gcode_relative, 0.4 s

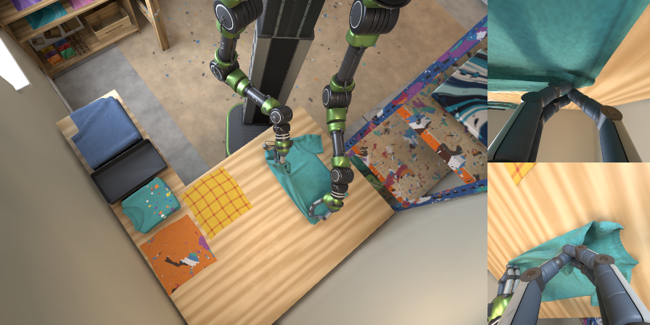R 417 -8 123, 27 3 -96, -94 -19 -27, 0, tips 0 -4 146, 12 0 145, -12 8 148. L 653 159 39, 40 -58 -71, 83 56 0, 0, tips 0 7 145, 12 -4 147, -12 -3 146. Base. Camera 826 -263 1399, -30 7 -95, 1 100 7

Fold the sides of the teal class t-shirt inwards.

T1 G91 G1 X-23.6 Y30.2 Z-7.1 A2.2 B-5.4 C-1.1 S0.0
